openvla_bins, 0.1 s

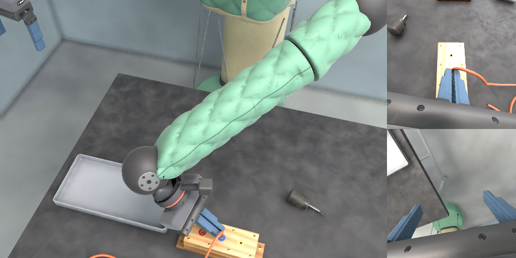R -399 -211 872, 1 62 79, -89 -36 29, 110. L 47 207 784, 64 63 44, -45 77 -45, 3. Camera 824, -1 -62 -79

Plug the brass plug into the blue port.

128 128 128 128 128 128 255 128 129 130 128 128 128 1
